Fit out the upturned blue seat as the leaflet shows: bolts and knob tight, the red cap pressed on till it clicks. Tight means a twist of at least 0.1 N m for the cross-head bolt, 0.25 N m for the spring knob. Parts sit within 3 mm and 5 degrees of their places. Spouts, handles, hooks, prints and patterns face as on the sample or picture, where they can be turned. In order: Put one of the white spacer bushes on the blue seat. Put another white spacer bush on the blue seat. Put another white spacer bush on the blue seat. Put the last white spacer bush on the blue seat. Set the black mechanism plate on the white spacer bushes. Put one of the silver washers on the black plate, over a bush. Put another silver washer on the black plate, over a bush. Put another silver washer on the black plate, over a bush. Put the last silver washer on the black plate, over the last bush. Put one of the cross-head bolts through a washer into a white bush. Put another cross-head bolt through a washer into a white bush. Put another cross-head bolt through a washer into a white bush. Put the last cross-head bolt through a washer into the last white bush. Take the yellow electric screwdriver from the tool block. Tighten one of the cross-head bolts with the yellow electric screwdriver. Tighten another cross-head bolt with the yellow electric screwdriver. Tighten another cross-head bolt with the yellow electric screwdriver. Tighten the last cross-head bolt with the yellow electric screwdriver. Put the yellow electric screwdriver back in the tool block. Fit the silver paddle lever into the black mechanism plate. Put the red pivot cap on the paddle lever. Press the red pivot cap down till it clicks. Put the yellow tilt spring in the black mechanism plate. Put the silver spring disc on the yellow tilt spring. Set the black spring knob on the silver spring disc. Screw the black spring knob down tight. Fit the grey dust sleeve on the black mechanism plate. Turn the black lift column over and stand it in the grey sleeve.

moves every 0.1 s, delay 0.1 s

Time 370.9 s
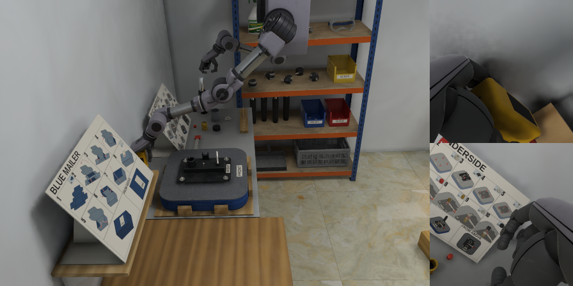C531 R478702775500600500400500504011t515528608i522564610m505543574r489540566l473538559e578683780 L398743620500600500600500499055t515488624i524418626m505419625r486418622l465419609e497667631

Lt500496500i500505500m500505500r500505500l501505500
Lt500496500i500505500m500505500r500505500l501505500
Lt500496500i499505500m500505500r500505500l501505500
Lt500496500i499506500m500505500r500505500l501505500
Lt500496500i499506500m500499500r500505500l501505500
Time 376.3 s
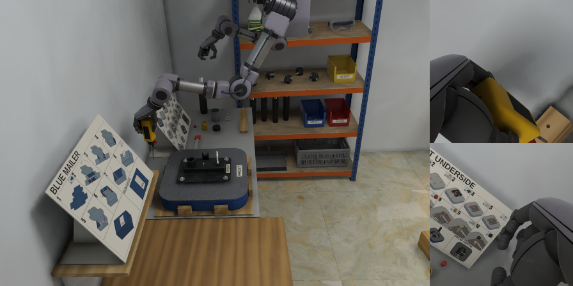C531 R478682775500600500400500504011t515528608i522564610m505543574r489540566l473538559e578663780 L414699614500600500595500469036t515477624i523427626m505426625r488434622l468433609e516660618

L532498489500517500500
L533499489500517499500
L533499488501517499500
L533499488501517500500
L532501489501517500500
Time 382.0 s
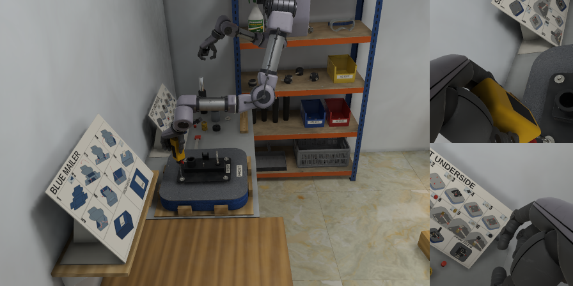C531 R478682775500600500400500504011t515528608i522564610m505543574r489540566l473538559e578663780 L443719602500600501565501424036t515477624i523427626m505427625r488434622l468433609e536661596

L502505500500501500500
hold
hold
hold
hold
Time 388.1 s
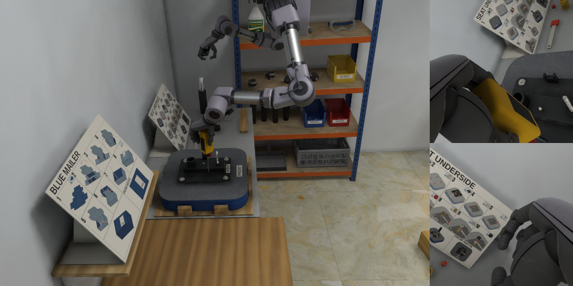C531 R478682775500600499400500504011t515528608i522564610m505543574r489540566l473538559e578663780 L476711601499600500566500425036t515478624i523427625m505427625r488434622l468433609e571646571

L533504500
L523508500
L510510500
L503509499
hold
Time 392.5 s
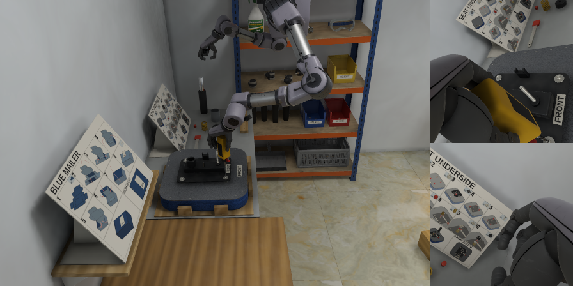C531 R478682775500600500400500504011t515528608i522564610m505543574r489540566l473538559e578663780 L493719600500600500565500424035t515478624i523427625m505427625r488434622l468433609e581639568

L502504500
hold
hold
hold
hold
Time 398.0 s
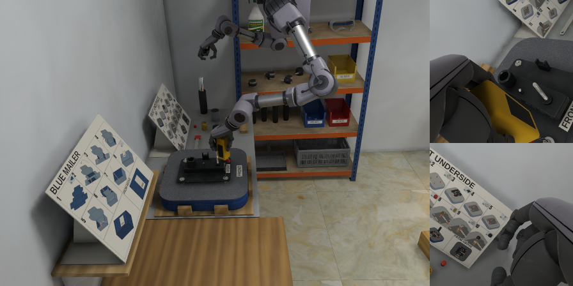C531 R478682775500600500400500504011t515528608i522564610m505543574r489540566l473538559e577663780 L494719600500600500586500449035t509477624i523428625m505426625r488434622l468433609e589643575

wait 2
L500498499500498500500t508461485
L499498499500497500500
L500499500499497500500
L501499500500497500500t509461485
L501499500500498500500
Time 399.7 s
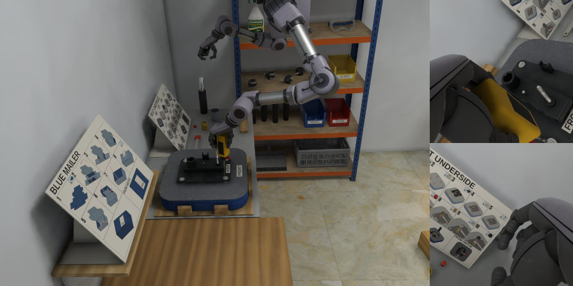C531 R478682775500600500400500504011t515528608i522564610m505543574r489540566l473538559e578663780 L493716600499600500587500451036t514478624i523428625m505427625r488434622l468433609e589640573

L500492500500515499500
L500491502501516500500
L500491508501516500500
L500492518500514500500
L501495532500508500500
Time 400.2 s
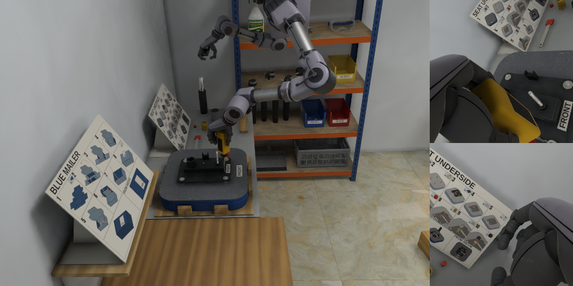C531 R478682774500600500400500504011t515528608i522564610m505543574r489540566l473538559e578663780 L494712601500600500570500429036t514478624i523428625m505427625r488434622l468433609e582633564

L502498544
L502499550
L501499548
L501498546
L502499542
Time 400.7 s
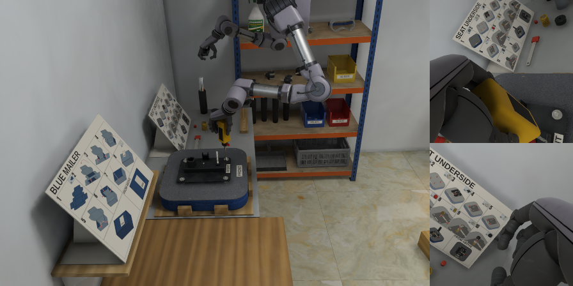C531 R478682775500600500400500504011t515528608i522564610m505543574r489540566l473538559e577663780 L495711620500600500565500424036t514478624i523428625m505427625r488434622l468433609e589656592

L502504532
L501508521
L500509509
L500508502
L499504499
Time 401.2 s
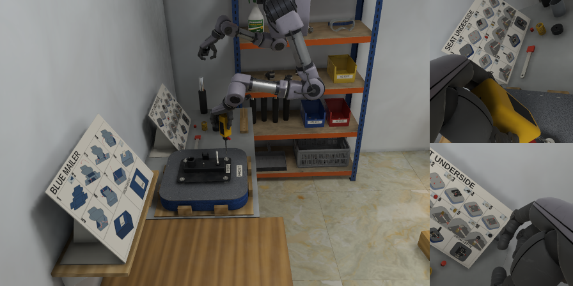C531 R478682775500600500400500504011t515528608i522564610m505543574r489540566l473538559e577663780 L496714638500600500565500424036t515478624i523428625m505427625r488434622l468433609e590666621

L500501500t507460484m500515495
hold
L500499500
hold
hold
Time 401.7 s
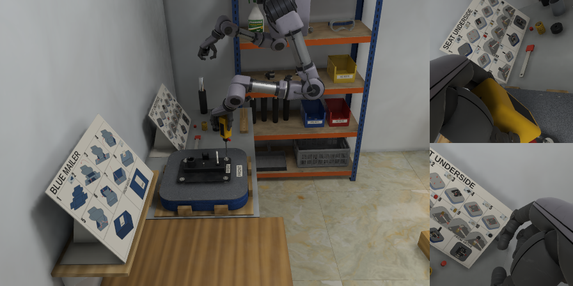C531 R478682775500600500400500504011t515528608i522564610m505543574r489540566l473538559e578663780 L496716638500600500565500424036t516478624i523427625m505427625r488434622l468433609e590666621

hold
L499500498
L498501497
L498502498
L499502499
L500502500
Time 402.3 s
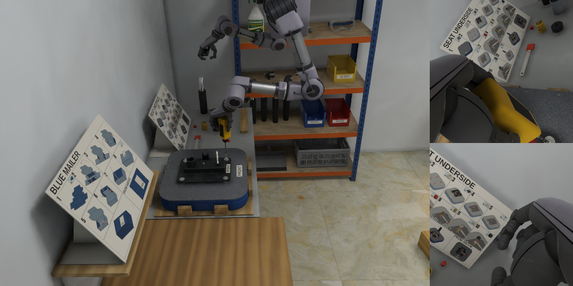C531 R478682775500600500400500504011t515528608i522564610m505543574r489540566l473538559e578663780 L496716637500600500565500424036t516478624i523427625m505427625r488434622l468433609e590666620

L500502500
L500503500
L500503500
hold
hold
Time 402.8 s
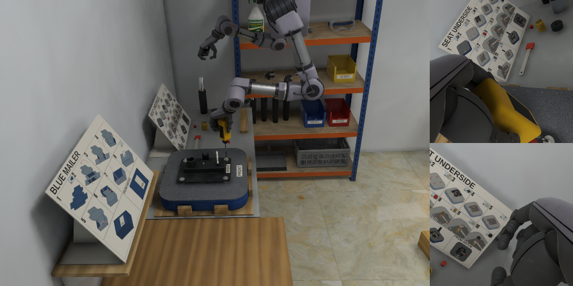C531 R478682775500600500400500504011t515528608i522564610m505543574r489540566l473538559e578663780 L496718637500600500565500424036t516478624i523427625m505427625r488434622l468433609e590666620

hold
L500501500
L500503500
hold
L501503500
L501504500
hold
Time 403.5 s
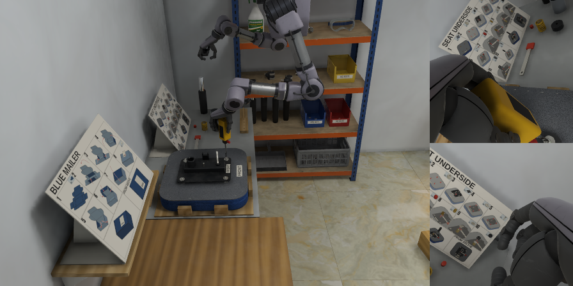C531 R478682775500600500400500504011t515528608i522564610m505543574r489540566l473538559e578663780 L495718637500600500565500424036t516478624i523427625m505427625r488434622l468433609e589666620

L502504500500501500500
Lt504460484
hold
hold
L501503500
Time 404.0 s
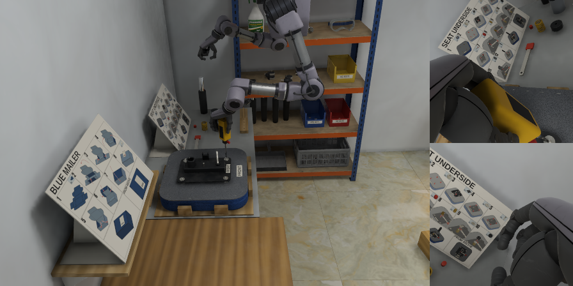C531 R478682775500600500400500504011t515528608i522564610m505543574r489540566l473538559e578663780 L496718637499600500565501424036t514478624i523428625m505427625r488434622l468433609e590666620

hold
hold
L501504501500501499500
hold
hold
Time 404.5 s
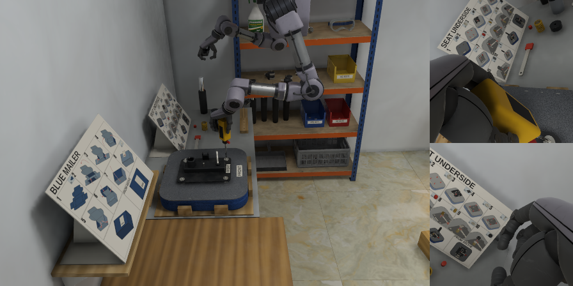C531 R478682775500600500400500504011t515528608i522564610m505543574r489540566l473538559e578663780 L495719637500600500564500423036t514478624i523428625m505427625r488434622l468433609e589666620

hold
Lt507460484
hold
L501504500
L501504500500501500500
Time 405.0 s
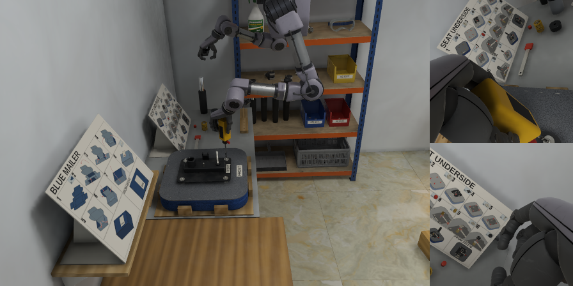C531 R478682775500600500400500504011t515528608i522564610m505543574r489540566l473538559e578663780 L495719637500600500564500423036t515478624i523428625m505427625r488434622l468433609e589666620

hold
hold
hold
L502504500
hold
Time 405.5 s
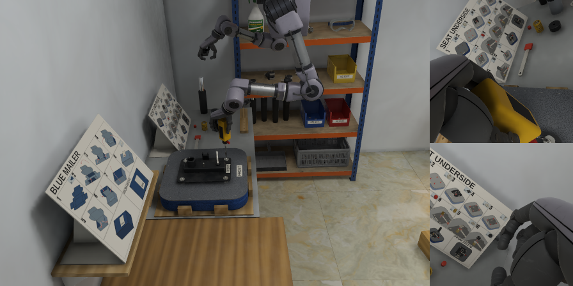C531 R478682775500600500400500504011t515528608i522564610m505543574r489540566l473538559e578663780 L495719637500600500563500423036t515478624i523428625m505427625r488434622l468433609e589666620

hold
hold
hold
L501504500500501500500
hold
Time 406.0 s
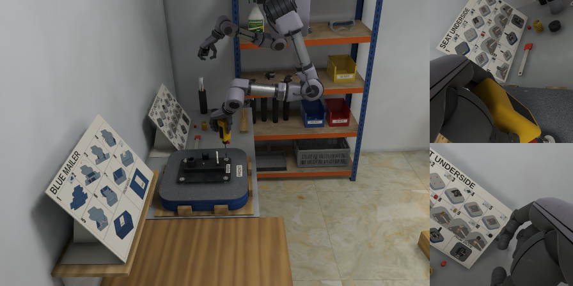C531 R478682775500600500400500504011t515528608i522564610m505543574r489540566l473538559e578663780 L495719637500600500563501423036t515478624i523428625m505427625r488434622l468433609e589666620

hold
hold
hold
L502504500
hold
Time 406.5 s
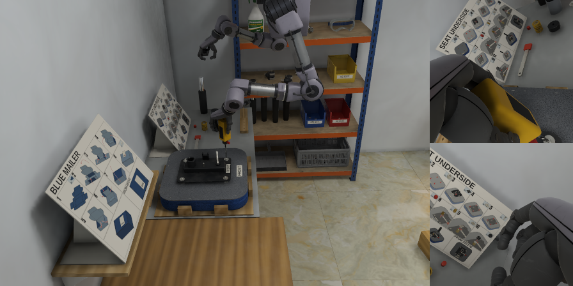C531 R478682775500600500400500504011t515528608i522564610m505543574r489540566l473538559e578663780 L495719637499600500563501422036t515478624i523428625m505427625r488434622l468433609e589666619

hold
L501504501500501499500
hold
L501504500
hold
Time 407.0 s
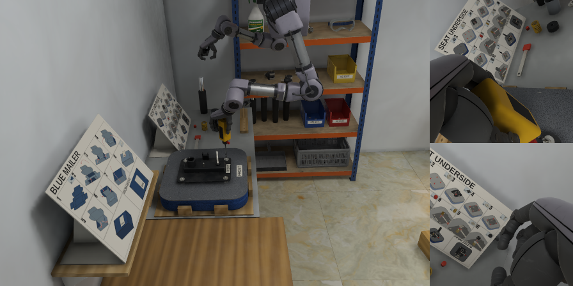C531 R478682775500600500400500504011t515528608i522564610m505543574r489540566l473538559e578663780 L495719637500600500562500422036t515478624i523427625m505427625r488434622l468433609e589666619

hold
hold
L502505500
hold
L502504500
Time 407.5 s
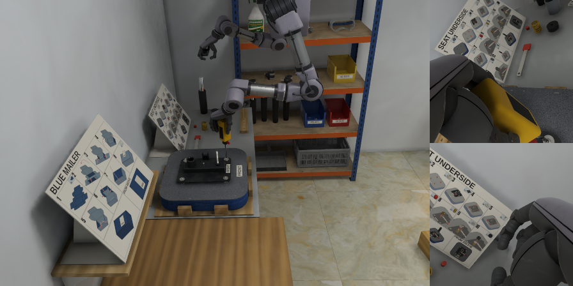C531 R478682775500600500400500504011t515528608i522564610m505543574r489540566l473538559e578663780 L495719637500600500562500422036t515478624i523427625m505427625r488434622l468433609e589666619

L502504500500501500500
hold
L501504500
hold
hold
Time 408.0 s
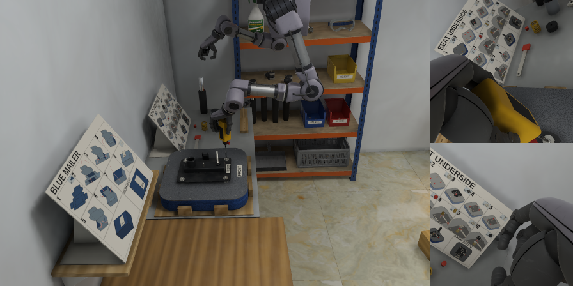C531 R478682775500600500400500504011t515528608i522564610m505543574r489540566l473538559e578663780 L495720637499600500562501421036t516478624i523427625m505427625r488434622l468433609e589666619

L502504501
L502504501500501499500
Lt503460484i498526491m500513496
L501499500500500500500
L501499501t499459484m500511497
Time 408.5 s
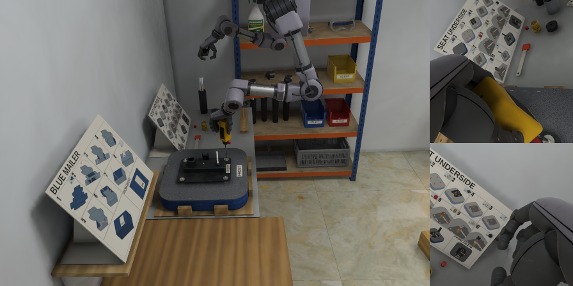C531 R478682774500600500400500504011t515528608i522564610m505543574r489540566l473538559e577663780 L495720637500600500562500421035t521479625i523427625m505430625r488434622l468433609e588666619

Lt496459483
hold
hold
hold
L499499500500498500500
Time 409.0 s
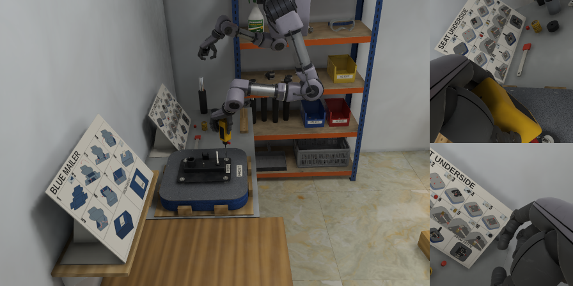C531 R478682775500600500400500504011t515528608i522564610m505543574r489540566l473538559e578663780 L496720637500600500562500422035t517478624i523427625m505428625r488434622l468433609e589666620

L499498500500496500500
L500498500500495500500
L500498500500495500500
L499497500500497500500t503460484m500514495
hold
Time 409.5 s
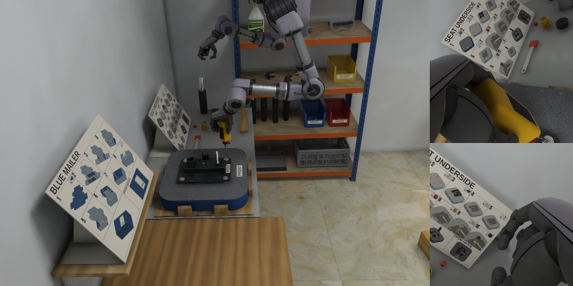C531 R478682775500600500400500504011t515528608i522564610m505543574r489540566l473538559e577663780 L496719637500600500569500428036t514478624i523427625m505427626r488434622l468433609e591666622

hold
L499498499500498500500
L499498499500496500500
L500498500500495500500
L500497500500496500500
hold
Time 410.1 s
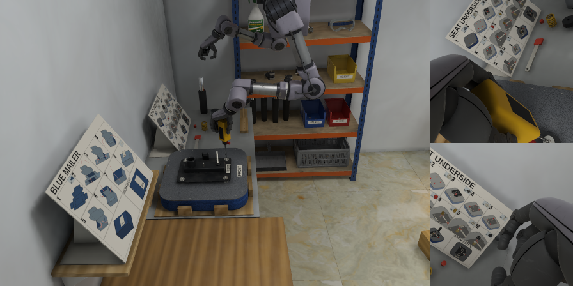C531 R478682775500600500400500504011t515528608i522564610m505543574r489540566l473538559e577663780 L496719637500600501573501432036t512477624i523427625m505426626r488434622l468433609e591665624

Lt508461485m500516495
hold
hold
L500498500
L500496500t508461485
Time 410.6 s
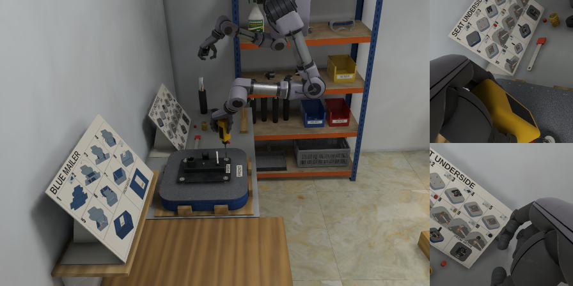C531 R478682775500600500400500504011t515528608i522564610m505543574r489540566l473538559e578663780 L496719637500600500574501433036t512477624i523427625m505426626r488434622l468433609e592665624

L500494500
L500491500
L500485500500502500500
L499479500500505500500
L492474500500508500500t508460484
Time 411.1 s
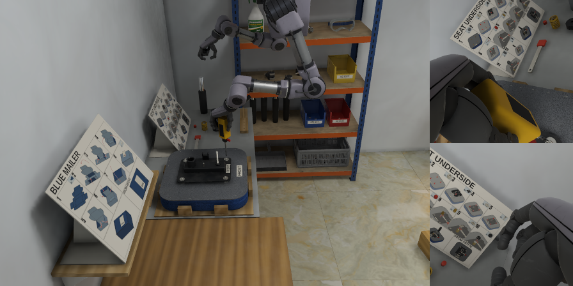C531 R478682775500600500400500504011t515528608i522564610m505543574r489540566l473538559e578663780 L496715637499600500573501432036t514478624i523427625m505427626r488434622l468433609e592665624

L481472500500508500500
L464480501500505500500
L451492502
L445498503
L445499502
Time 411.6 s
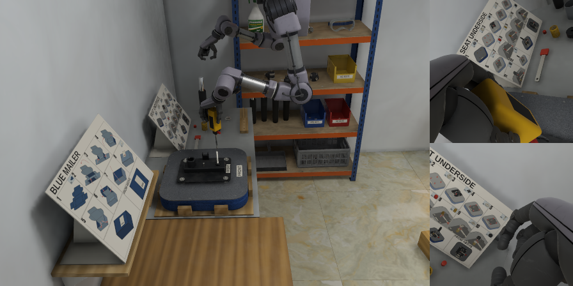C531 R478682775500600500400500504011t515528608i522564610m505543574r489540566l473538559e578663780 L482705638500600500566500425036t516478624i523427625m505427625r488434622l468433609e575670621

L445499501
L445499502
L450503502
L457508501
L475516500
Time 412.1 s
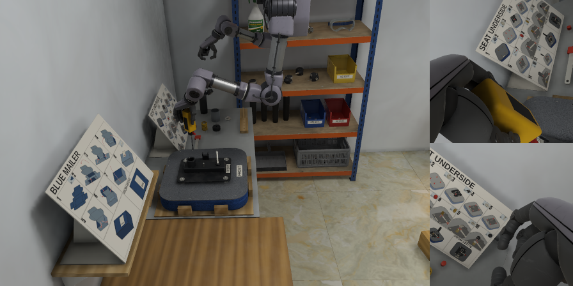C531 R478682775500600500400500504011t515528608i522564610m505543574r489540566l473538559e578663780 L455705640500600501566500425036t516478624i523427625m505427625r488434622l468433609e545671627

L490522500
L500521500
L501513500
L500505500
L500501500
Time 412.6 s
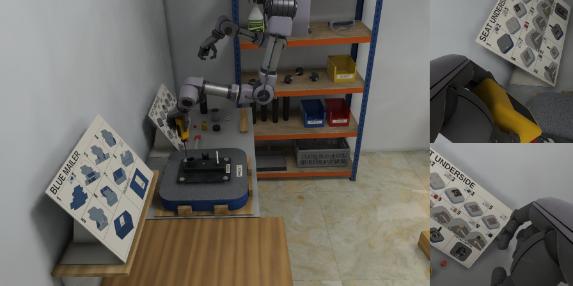C531 R478682775500600500400500504011t515528608i522564610m505543574r489540566l473538559e578663780 L446715640500600500566500425036t516478624i523427625m505427625r488434622l468433609e540670628

hold
hold
Lt505460484i498526492
hold
hold
L498500498
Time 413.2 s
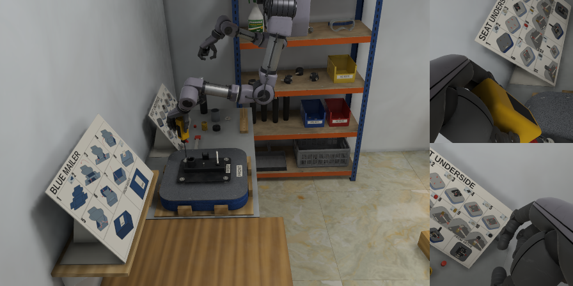C531 R478682775500600500400500504011t515528608i522564610m505543574r489540566l473538559e578663780 L446715640500600500566500425036t515478624i523427625m505427625r488434622l468433609e540670628

L497502496
L497502497
L499502499
L500502501
L500502500
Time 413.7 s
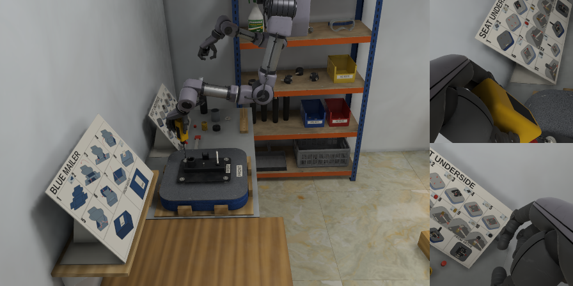C531 R478682775500600500400500504011t515528608i522564610m505543574r489540566l473538559e578663780 L445717639500600500566500425036t515478624i523427625m505427625r488434622l468433609e539670627

L499503500
L499502500
L500500500
hold
L500500500
hold
L500500500
L500502500
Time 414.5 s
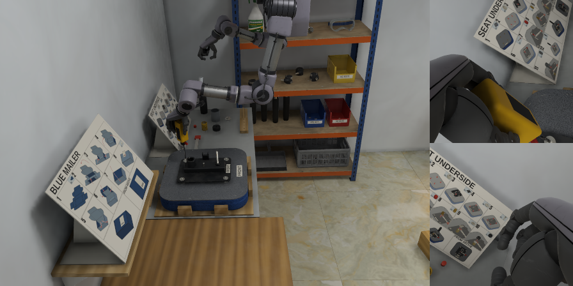C531 R478682775500600500400500504011t515528608i522564610m505543574r489540566l473538559e578663780 L445718639500600500566501425036t515478624i523427625m505427625r488434622l468433609e539670627

L500503500
L501504500
hold
hold
L502505500500501499500
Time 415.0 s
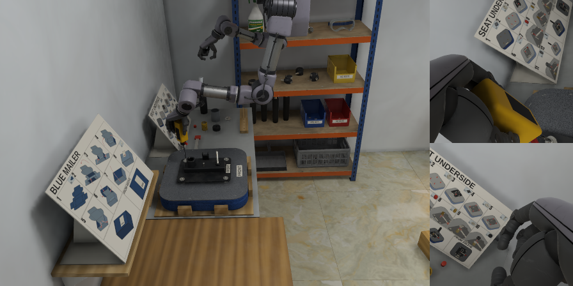C531 R478682775500600500400500504011t515528608i522564610m505543574r489540566l473538559e578663780 L445718639499600500566501425036t515478624i523427625m505427625r488434622l468433609e539670627

hold
hold
hold
hold
hold
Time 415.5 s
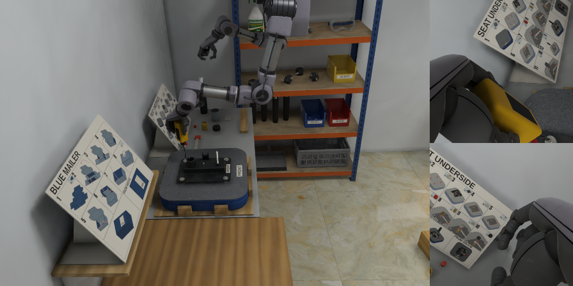C531 R478682775500600500400500504011t515528608i522564610m505543574r489540566l473538559e578663780 L445718639500600500565501424036t515478624i523427625m505427625r488434622l468433609e538670627

hold
hold
L502505500500501500500
hold
hold
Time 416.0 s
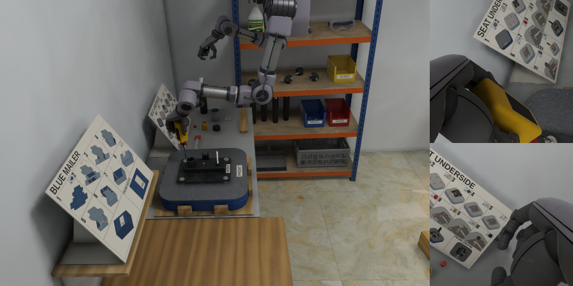C531 R478682775500600500400500504011t515528608i522564610m505543574r489540566l473538559e578663780 L445719639499600500565501424036t515478624i523427625m505427625r488434622l468433609e538670627

hold
hold
hold
hold
hold
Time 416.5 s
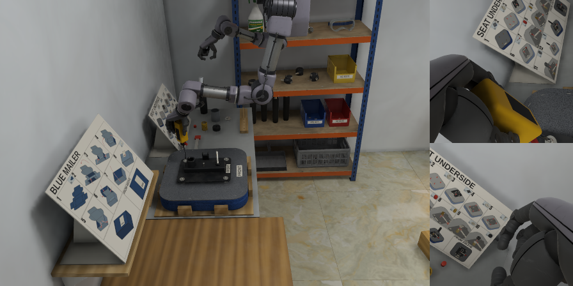C531 R478682775500600500400500504011t515528608i522564610m505543574r489540566l473538559e578663780 L445719639499600500565501424036t515478624i523427625m505427625r488434622l468433609e538670627

L502505501500501499500
hold
hold
hold
hold
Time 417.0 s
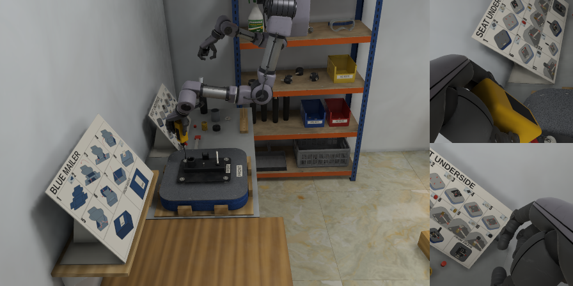C531 R478682775500600500400500504011t515528608i522564610m505543574r489540566l473538559e578663780 L445719639500600500564500423036t515478624i523427625m505427625r488434622l468433609e538670627

hold
hold
L502504500500501500500
hold
L502505500
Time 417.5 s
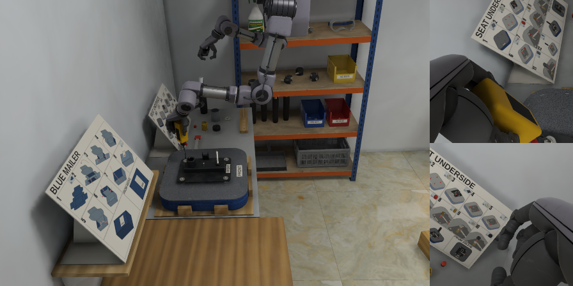C531 R478682775500600500400500504011t515528608i522564610m505543574r489540566l473538559e578663780 L445719639499600500564501423036t515478624i523427625m505427625r488434622l468433609e538670627

hold
hold
hold
hold
hold
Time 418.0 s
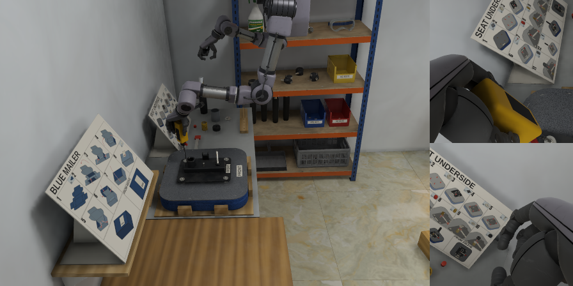C531 R478682775500600500400500504011t515528608i522564610m505543574r489540566l473538559e578663780 L445719639499600500564501423036t515478624i523427625m505427625r488434622l468433609e538670627

hold
hold
hold
L502505500
L502505500500501500500
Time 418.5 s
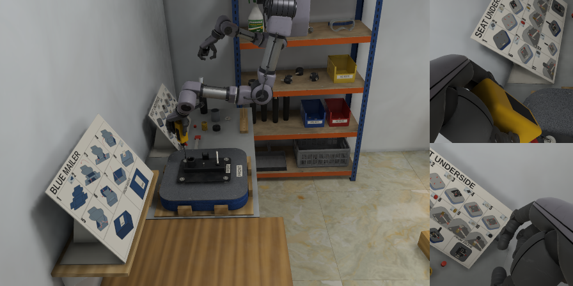C531 R478682775500600500400500504011t515528608i522564610m505543574r489540566l473538559e578663780 L445719639499600500564501423036t515478624i523427625m505427625r488434622l468433609e538670627

L502504500
hold
hold
L502505500
hold
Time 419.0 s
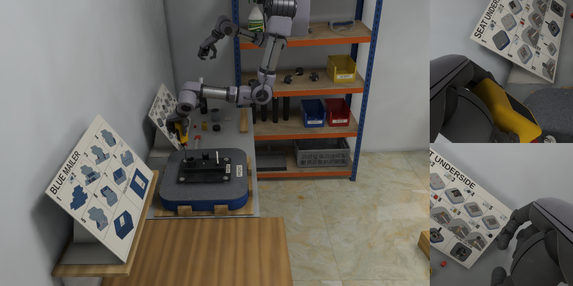C531 R478682775500600500400500504011t515528608i522564610m505543574r489540566l473538559e578663780 L445719639499600500563501422036t515478624i523427625m505427625r488434622l468433609e538670627

L502504500500501499500
hold
hold
L501504500
L501505500
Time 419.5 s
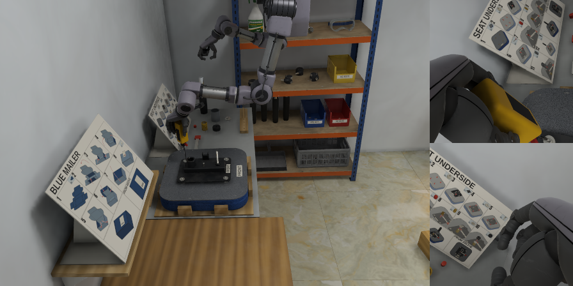C531 R478682775500600500400500504011t515528608i522564610m505543574r489540566l473538559e578663780 L445720639500600500562501422036t515478624i523427625m505427625r488434622l468433609e538670627

hold
Lt504461484m500515494
L503504500
hold
L501499500500500500500t499461485
